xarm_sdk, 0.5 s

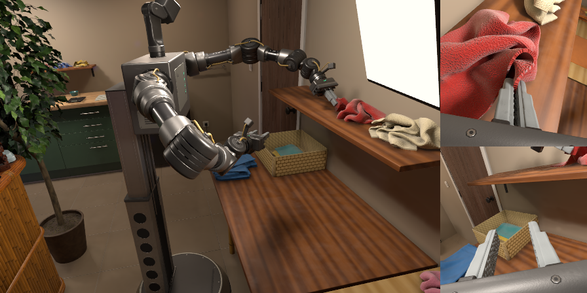R 450 -150 414, 54 84 -7, 84 -54 0, 40. L 779 1 483, 38 -71 -59, -88 -47 1, 3. Base. Camera 354 -1197 822, -6 92 -40, 100 4 -6
right.set_servo_cartesian([450.3, -150.0, 413.7, -179.9, -85.9, 57.2])
right.set_gripper_position(306)
left.set_servo_cartesian([778.9, 0.9, 482.7, 179.5, -53.7, -61.6])
left.set_gripper_position(26)
base.move(0.0, 0.0, 0.0)

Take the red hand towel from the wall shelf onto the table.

right.set_servo_cartesian([449.7, -150.3, 413.8, -180.0, -85.9, 57.4])
left.set_servo_cartesian([765.2, 3.2, 555.1, 179.7, -48.1, -60.1])
left.set_gripper_position(18)
base.move(-0.2, 0.0, 0.0)
